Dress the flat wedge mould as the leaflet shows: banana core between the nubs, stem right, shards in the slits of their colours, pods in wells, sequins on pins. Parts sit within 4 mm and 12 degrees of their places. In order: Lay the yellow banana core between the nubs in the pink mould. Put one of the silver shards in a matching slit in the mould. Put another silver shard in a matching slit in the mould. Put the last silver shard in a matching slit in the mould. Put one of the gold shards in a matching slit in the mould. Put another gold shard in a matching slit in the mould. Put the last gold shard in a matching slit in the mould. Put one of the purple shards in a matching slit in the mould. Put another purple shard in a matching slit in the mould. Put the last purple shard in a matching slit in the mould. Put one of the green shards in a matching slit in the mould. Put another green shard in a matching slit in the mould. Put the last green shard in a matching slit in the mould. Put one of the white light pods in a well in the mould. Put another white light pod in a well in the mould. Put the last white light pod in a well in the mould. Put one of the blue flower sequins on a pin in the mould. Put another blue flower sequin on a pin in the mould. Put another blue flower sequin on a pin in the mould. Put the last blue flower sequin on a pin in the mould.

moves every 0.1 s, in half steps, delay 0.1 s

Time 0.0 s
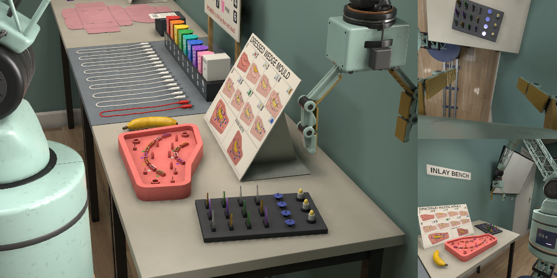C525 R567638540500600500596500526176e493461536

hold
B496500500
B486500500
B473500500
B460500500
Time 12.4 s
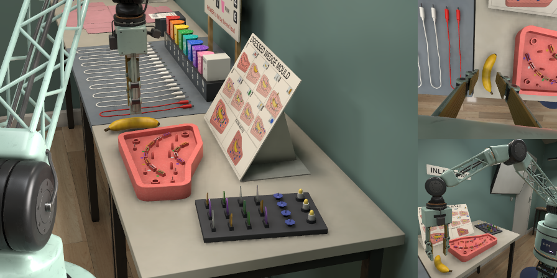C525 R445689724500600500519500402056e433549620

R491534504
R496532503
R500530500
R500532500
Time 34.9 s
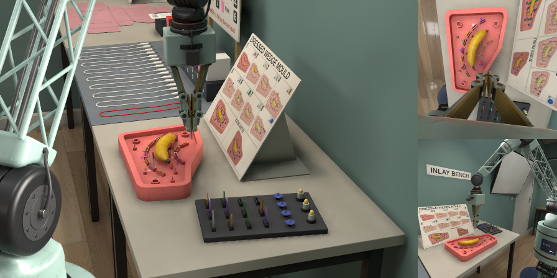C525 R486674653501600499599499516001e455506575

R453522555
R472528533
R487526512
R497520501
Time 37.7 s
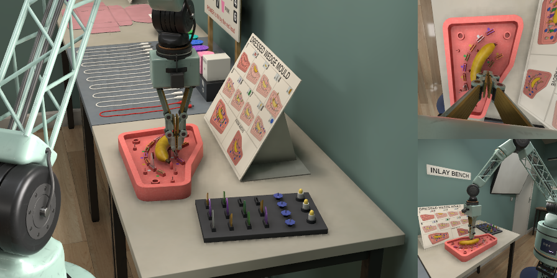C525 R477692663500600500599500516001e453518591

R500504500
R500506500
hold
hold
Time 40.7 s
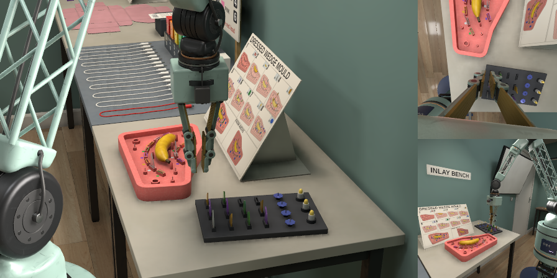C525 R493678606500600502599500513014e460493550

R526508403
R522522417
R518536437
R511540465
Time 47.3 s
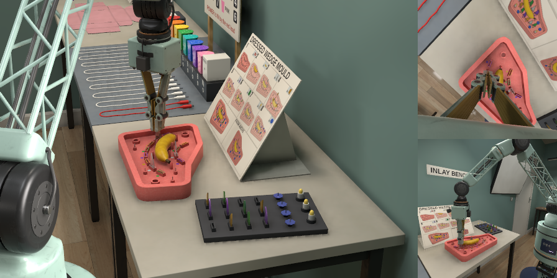C525 R464691688500600500583500444001e444528602

R500512500
R500510500
hold
hold
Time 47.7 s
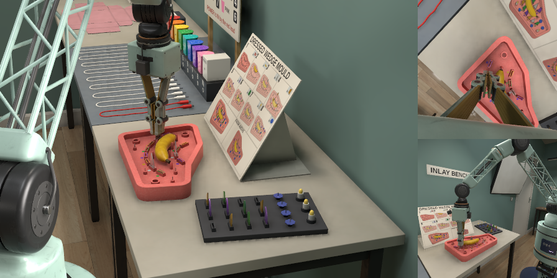C525 R464693688501600501583500444001e444528603

hold
hold
R500502500500500500514
R500502500500500500508
R500500500
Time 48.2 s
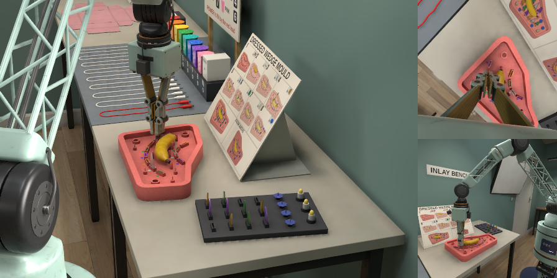C525 R464693688500600500583500444001e444529603

hold
hold
hold
hold
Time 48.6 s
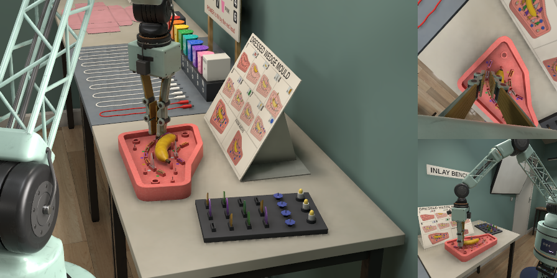C525 R464693688500600500583500444014e444529603

hold
R500480500
R501456498
R504438487500494500500
R512438472499488502500
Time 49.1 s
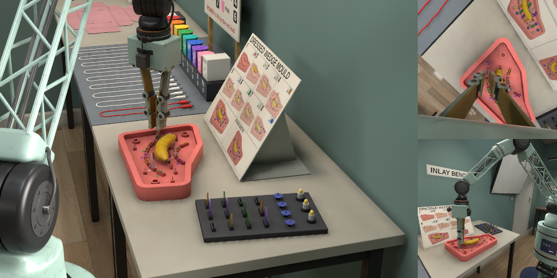C525 R464687688500600500583500445014e444526601

R521454444499482502500
R532474418500478500500
R537492404498476499500
R540498402497476501500
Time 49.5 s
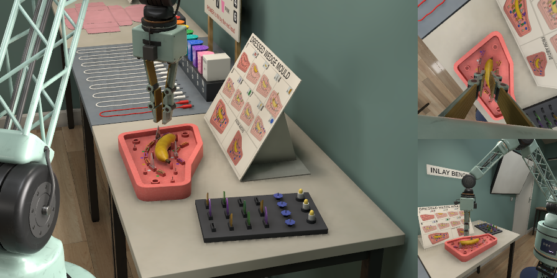C525 R469679674500600502590500457014e445516590

R539500399496476500500
R540498397496476500500
R539498399496476500500
R541500400496476500500
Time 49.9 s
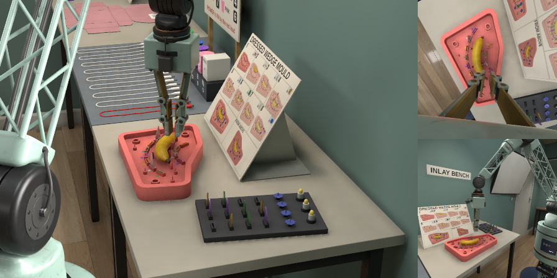C525 R478678652500600502597501475014e450507578

R541500400496474498500
R541502400496474498500
R539500401496476498500
R539500401496476500500
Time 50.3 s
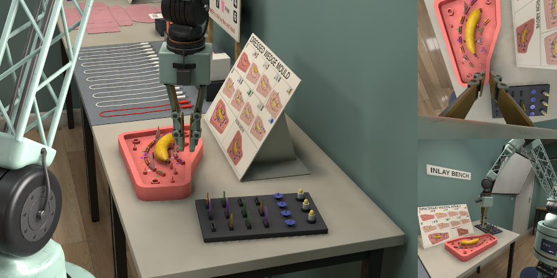C525 R486679633500600502600501491014e455500566

R539500399494476499500
R539506403495478497500
R532520418496484498500
R526536435
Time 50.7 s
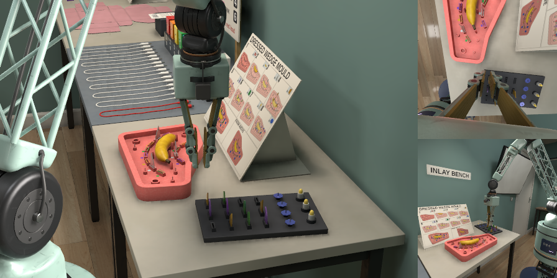C525 R495679610500600502599500511014e461496555

R516540463
R504534487
R501522498
hold
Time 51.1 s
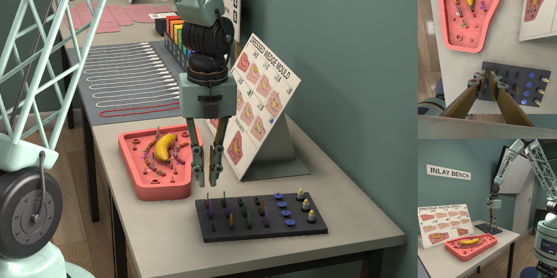C525 R497687603499600501599501512014e466498555

hold
hold
R500512500
R500522500
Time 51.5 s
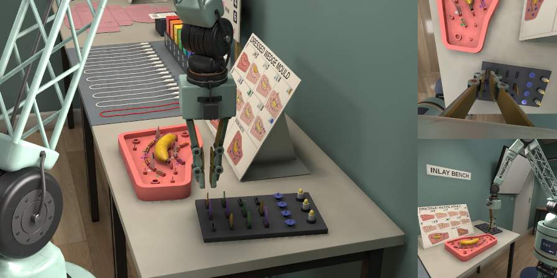C525 R498687603500600500599500512014e467498556

R499530502
R500528500
R500526500
R500520500
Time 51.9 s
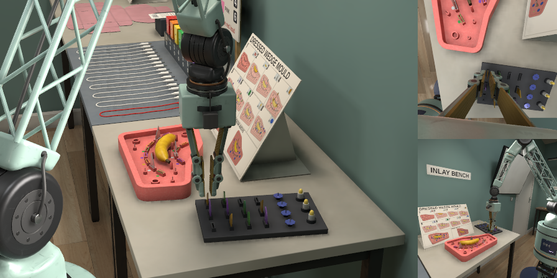C525 R498693603500600500599500512014e469502560

R500512500
hold
hold
R500498500500500500486
hold
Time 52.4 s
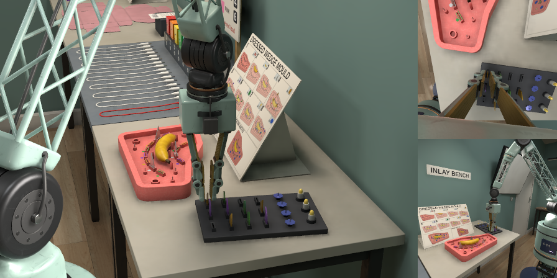C525 R498696603500600500599500512014e471503562

hold
hold
hold
hold
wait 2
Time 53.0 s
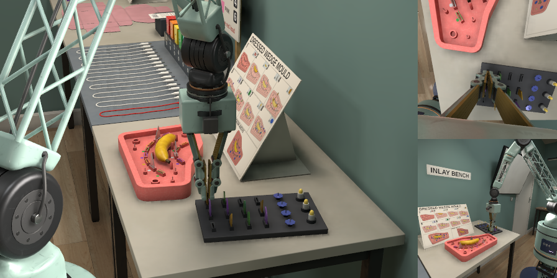C525 R498696603500600500599500512001e470503562

hold
hold
R500482500
R499458502
R494432508500498500500
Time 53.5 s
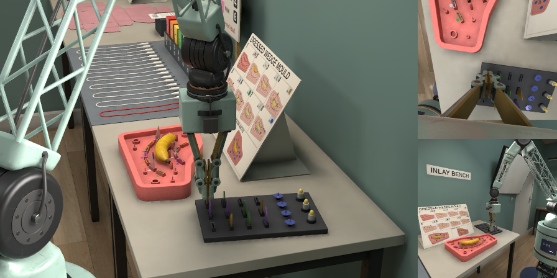C525 R498694603500600500599500512001e470502561

R487422518500494500500
R468428538497492501500
R454446560497492501500
R445468575497492501500
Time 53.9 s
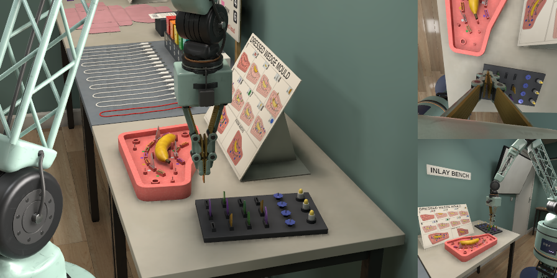C525 R494679607501600501599499515001e460494553

R440484580501490503500
R436496582503490504500
R436500582503492504500
R436502582503492504500
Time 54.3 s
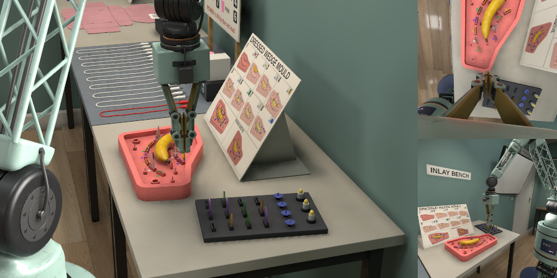C525 R484674621501600499598499521001e451495559

R438502583503492504500
R436502582504490502500
R437504580504490502500
R445514571
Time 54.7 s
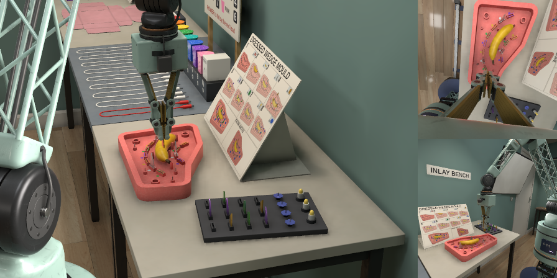C525 R469674641501600499596499528001e444500569

R458522557503496504500
R475526532
R489526513
R496518503
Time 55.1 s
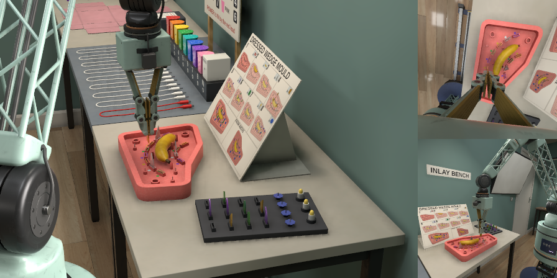C525 R460677653501600498595500532001e440505578

R499512502
hold
hold
hold
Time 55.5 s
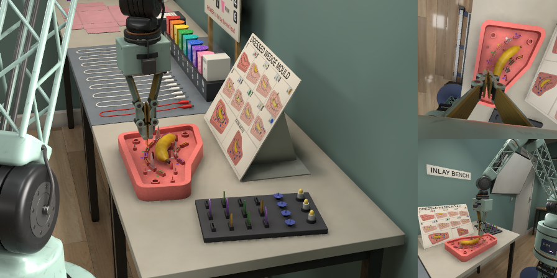C525 R459680654500600500595500532001e441506579

R500516500
R500532500
R500542500
R501540498
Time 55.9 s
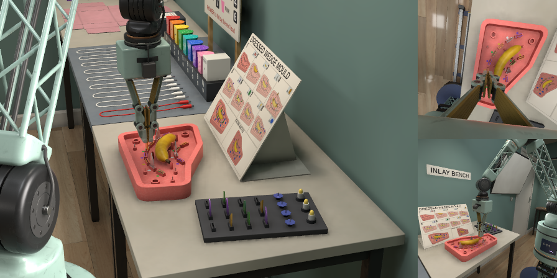C525 R459683654500600500595500532001e441508581

R500532500
R500522500
R498514499
R500514500
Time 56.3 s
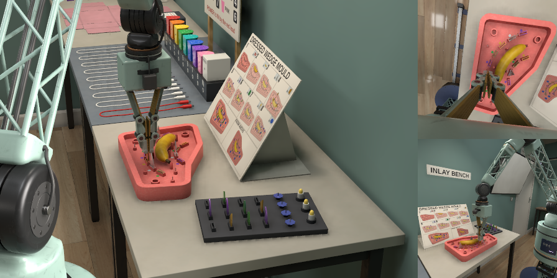C525 R459690654500600500595500532001e442511585

R500512500
R500510500
hold
hold
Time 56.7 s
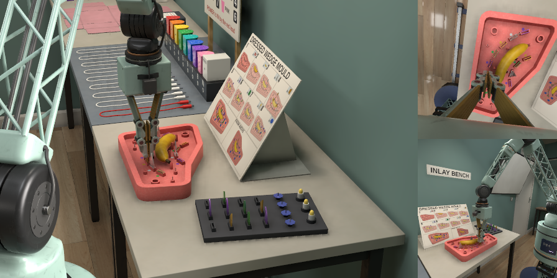C525 R459693654500600500595500532001e443513587

R500500500500500500514
R500500500500500500508
hold
hold
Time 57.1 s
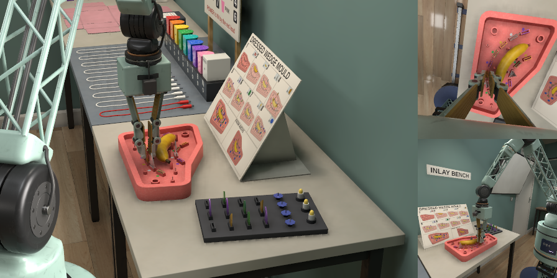C525 R459693654500600500595500532019e443512587

hold
hold
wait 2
R500480500
R501458498
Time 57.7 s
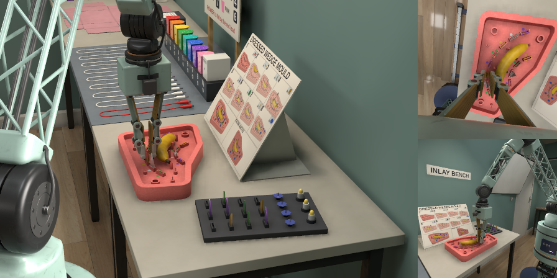C525 R459693654500600500595500532014e443512587

R507440490500502500500
R516440477500504500500
R533454452500506500500
R549474428500506500500
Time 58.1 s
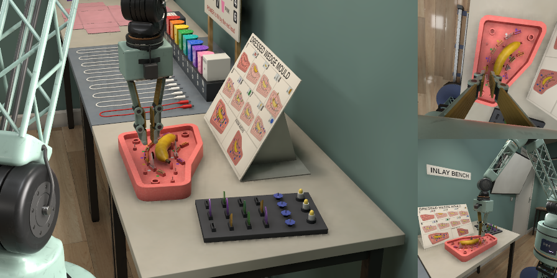C525 R462681650500600501595500530014e442506579

R560492416497506501500
R562496412497506501500
R561500414498508499500
R562500412496508498500
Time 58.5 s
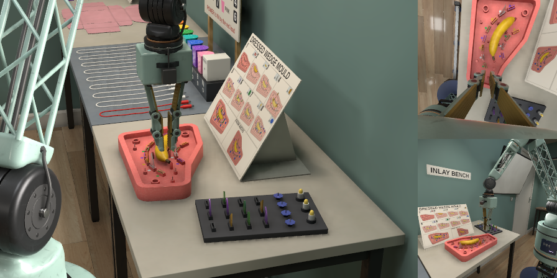C525 R474678632499600502597500525014e448499567

R562500412496506498500
R562500412496506498500
R560500411496508498500
R562502412495508497500
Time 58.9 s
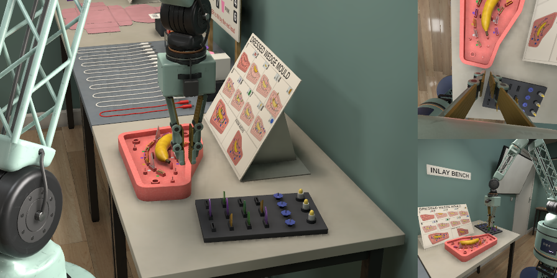C525 R487678613499600502598501520014e456495557

R563500411495506497500
R562500412496506498500
R560502411496508498500
R558506415
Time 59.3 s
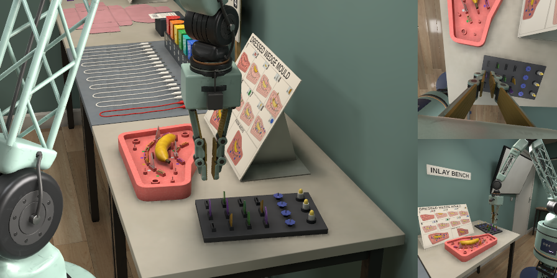C525 R499678596499600502599501516014e464492546

R550522427496504496500
R541536445
R522542469
R508534488
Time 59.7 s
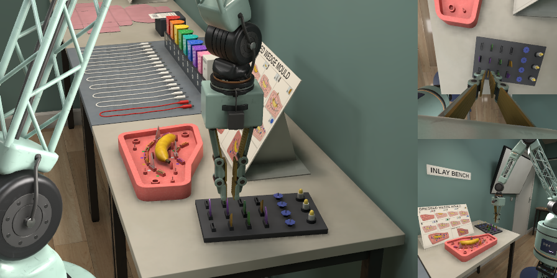C525 R510684580499600502599501512014e473493540

R500520500
hold
R500500500498500499500
hold
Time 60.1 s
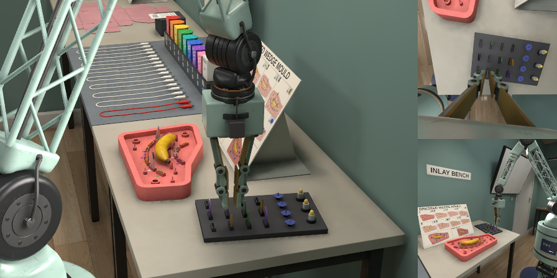C525 R510687579500600500599500512014e476495543

hold
R500510500
R500522500
R500530500
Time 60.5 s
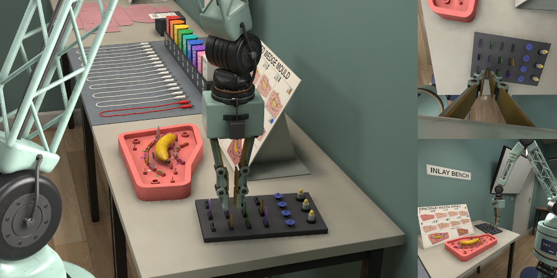C525 R511689579500600500599500512014e476496544

R500528500
R500526500
R500522500
R500512500
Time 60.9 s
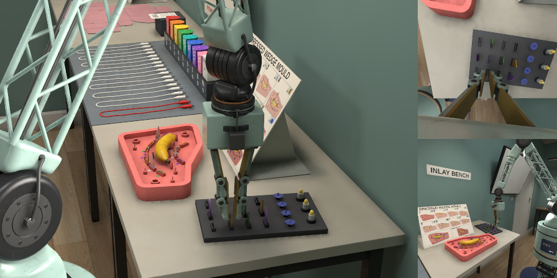C525 R511695579500600500599500512014e480500548

hold
hold
R500500500500500500486
hold
hold
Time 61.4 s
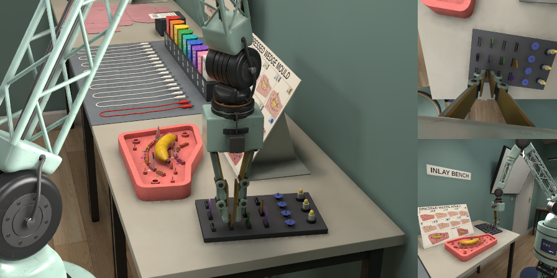C525 R510696579500600500599500512014e481501549

hold
hold
hold
hold
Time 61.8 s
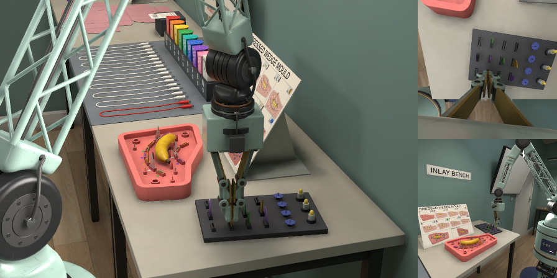C525 R510696579500600500599500512001e481501549

hold
R500478500
R499454502500502500500
R495428511500508500500
R493420528500516500500
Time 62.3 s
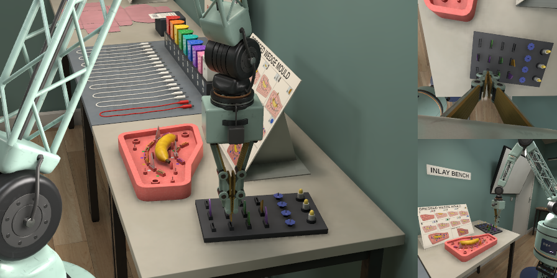C525 R510689580500600500599499511001e478498546

R484428555499520502500
R479448581499524502500
R475474599499524502500
R470488604501524503500
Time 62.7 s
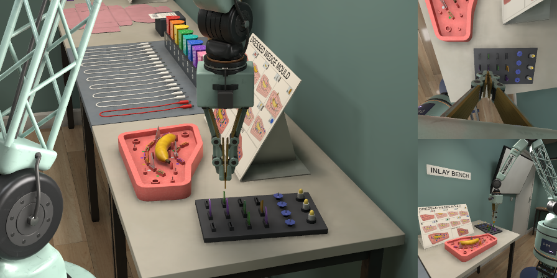C525 R507675593501600499600499494001e466491542

R471498606504524502500
R471500606504526502500
R471502606504526502500
R470502606504524502500
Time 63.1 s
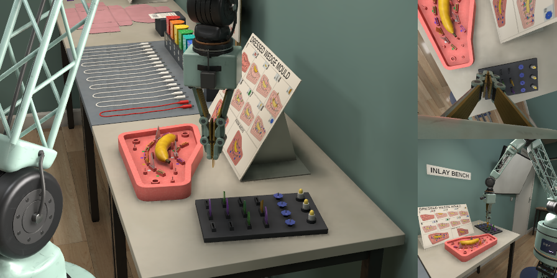C525 R501674615501600498597499476001e462495554

R468502605506524501500
R469502607506526501500
R470502606504526502500
R471502606504524502500
